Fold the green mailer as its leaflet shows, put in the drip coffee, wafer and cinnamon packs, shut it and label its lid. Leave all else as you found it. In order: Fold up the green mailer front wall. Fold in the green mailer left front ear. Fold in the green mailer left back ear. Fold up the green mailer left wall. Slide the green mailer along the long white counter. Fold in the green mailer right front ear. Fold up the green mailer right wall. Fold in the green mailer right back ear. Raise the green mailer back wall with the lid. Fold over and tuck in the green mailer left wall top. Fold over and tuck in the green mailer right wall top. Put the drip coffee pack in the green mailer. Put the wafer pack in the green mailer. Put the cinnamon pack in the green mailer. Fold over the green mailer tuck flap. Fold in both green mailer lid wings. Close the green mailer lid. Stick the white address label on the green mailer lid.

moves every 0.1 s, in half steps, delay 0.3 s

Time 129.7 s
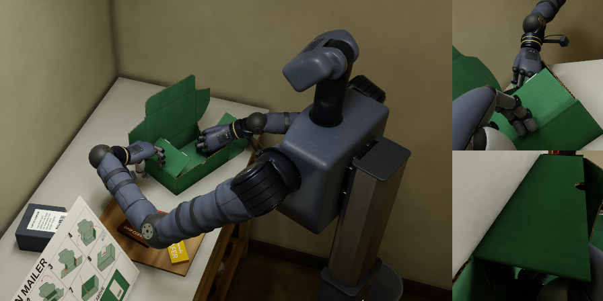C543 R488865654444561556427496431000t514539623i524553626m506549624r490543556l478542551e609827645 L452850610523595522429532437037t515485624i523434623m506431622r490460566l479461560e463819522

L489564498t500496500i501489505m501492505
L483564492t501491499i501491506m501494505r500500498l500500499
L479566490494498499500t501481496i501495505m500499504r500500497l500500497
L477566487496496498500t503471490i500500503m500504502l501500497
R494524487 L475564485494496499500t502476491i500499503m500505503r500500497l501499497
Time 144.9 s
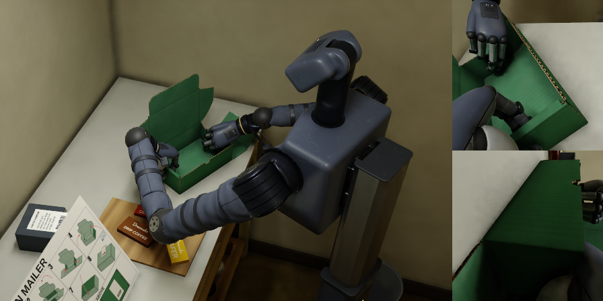C543 R493865657443564551431496428000t513540623i525553626m506550625r490543556l478542551e612818653 L461861614495600500428496431003t516464623i522446623m507446621r489457554l478458550e467822528

R497534507497498495500 L493530497497498492500t503468484i499512495m499510496l500500501
R497534507494498492500 L493510497500498490500t502475489i499510496m499508497
R498534508 L494504499497500492500t501491498i499504499m499503499r500500499l501500500
L498502501496500498500t500501500i499500499m500500499r500500499l500500499
L499502503494498502500t500502500i499499499m500499499
R499534506 L498502504493498505500m500500499
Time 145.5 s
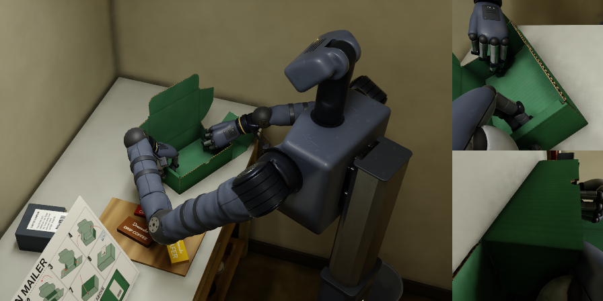C543 R493865657444566550431495428000t513540623i525553626m506550624r490543556l478542551e613818654 L461860614498600500428499431004t516464623i523445624m507445622r489457555l478458551e467822527

L499502506493500505500
R502534506 L501502509492500506500t501501500i500500499m500500499
L500502510493500507500t501501500i500499500
L501502509495500506500t501505500i500496501m500496501r500501501l501500501
L500502507493500505500t500506501i501494502m500493503r500502504l501502503
